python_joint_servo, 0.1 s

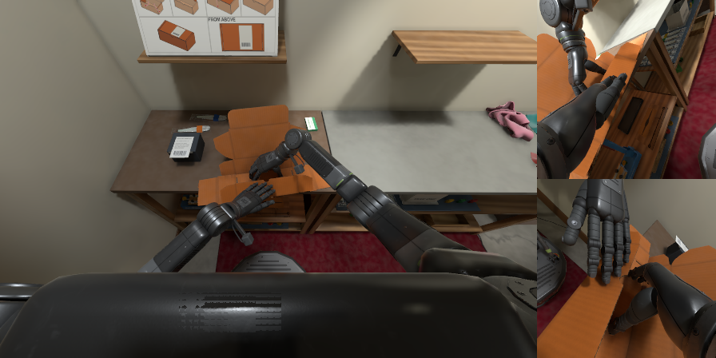R joints 42 10 -47 66 70 -75 -69, 455 6 775, 1 3 -100, -18 98 2, 96, tips 15 -12 123, 21 105 125, 5 107 125, -12 107 121, -28 104 102. L joints -4 26 -38 119 12 -52 6, 316 49 765, 14 -10 -99, -75 64 -17, 29, tips 55 -104 75, 27 -143 97, 5 -153 102, -18 -145 97, -40 -123 85. Torso joints 335. Base. Head 0 58. Camera 63 0 1411, 52 0 -86, 0 -100 0
right.servo_j([0.725, 0.182, -0.821, 1.160, 1.221, -1.304, -1.207])
right.gripper.move(0.096)
right.move_thumb(0.015, -0.012, 0.123)
right.move_index(0.021, 0.105, 0.125)
right.move_middle(0.005, 0.107, 0.125)
right.move_ring(-0.012, 0.107, 0.121)
right.move_little(-0.028, 0.104, 0.102)
left.servo_j([-0.065, 0.457, -0.672, 2.079, 0.214, -0.904, 0.102])
left.gripper.move(0.029)
left.move_thumb(0.055, -0.104, 0.075)
left.move_index(0.027, -0.143, 0.097)
left.move_middle(0.005, -0.153, 0.102)
left.move_ring(-0.018, -0.145, 0.097)
left.move_little(-0.040, -0.123, 0.085)
torso.move(0.335)
base.move(0.000, 0.000, 0.000)
head.move(0.000, 1.013)

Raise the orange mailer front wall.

right.servo_j([0.725, 0.178, -0.835, 1.148, 1.209, -1.312, -1.204])
right.move_thumb(0.017, -0.013, 0.123)
right.move_index(0.022, 0.106, 0.124)
right.move_middle(0.008, 0.104, 0.127)
right.move_little(-0.028, 0.105, 0.102)
left.servo_j([-0.079, 0.453, -0.661, 2.121, 0.202, -0.969, 0.128])
left.move_thumb(0.056, -0.103, 0.075)
left.move_ring(-0.028, -0.141, 0.101)
